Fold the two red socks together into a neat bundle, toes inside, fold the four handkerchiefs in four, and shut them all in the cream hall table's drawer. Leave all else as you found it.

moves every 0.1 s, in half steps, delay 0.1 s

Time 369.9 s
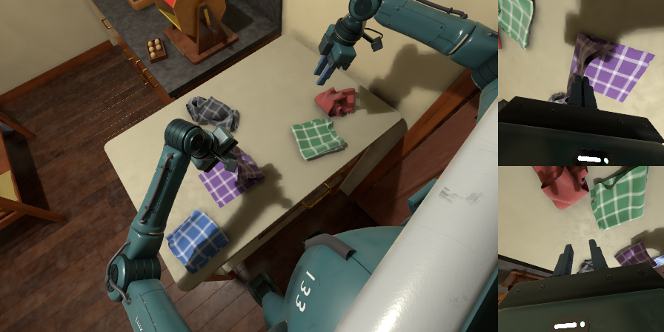C564 R538630385469595498507500400031e614589342 L474645328533592524426540447002e428623253

L472522481507500487500
L472522481509500488500
L474522482509500488500
L476524483510500487500
L478530484511500484500
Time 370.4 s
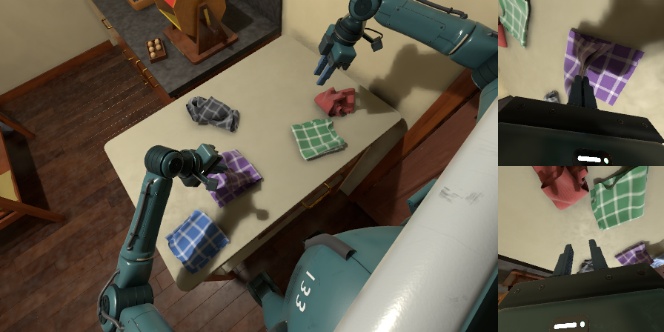C564 R538630385469595498507500400031e614589342 L467651323543585531431553451002e423629239

L479530486511500484500
L482526486510500487500
L488518491
hold
L500500500500500500500
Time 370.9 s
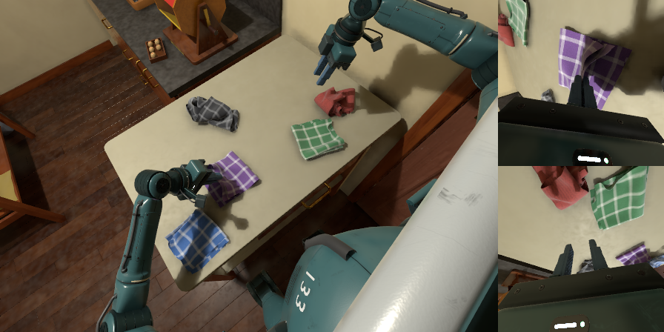C564 R538630385469595498507500400031e614589342 L462657320552577537437564455002e422635227

L500500500
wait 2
L495506496500500497500
L488510491504500495500
L484512489505500494500
L486514488504500495500
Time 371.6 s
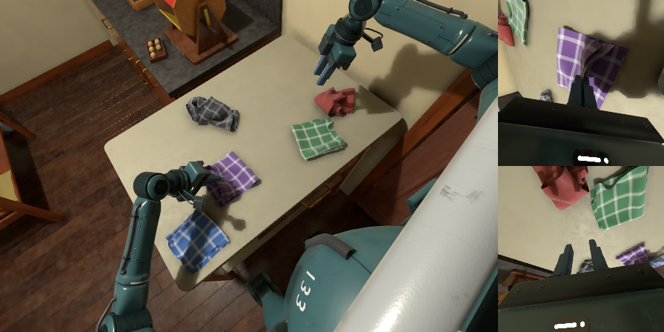C564 R538630385469595498507500400031e614589342 L461659319553576538439565456002e422635225

L484514489502500496500
L484514489504502495500
L484514489
L487514490502500496500
L492508493
